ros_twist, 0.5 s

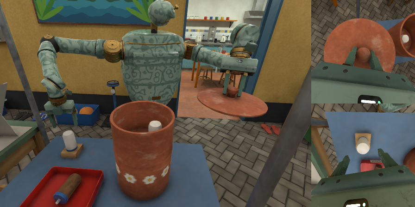R 293 -508 187, 0 0 -100, 10 99 0, 85. L 613 140 424, 37 -32 -87, -65 -76 0, 37. Base. Camera 1029 -272 628, -86 26 -44, 28 96 2

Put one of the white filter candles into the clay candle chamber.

right_twist: {linear: {x: -0.002, y: -0.001, z: -0.055}, angular: {x: 0.00, y: 0.00, z: 0.00}}
right_gripper: {position: 0.075}
left_twist: {linear: {x: 0.000, y: 0.000, z: 0.000}, angular: {x: 0.00, y: 0.00, z: 0.00}}
left_gripper: {position: 0.027}
cmd_vel: {linear: {x: 0.000, y: 0.000}, angular: {z: 0.000}}
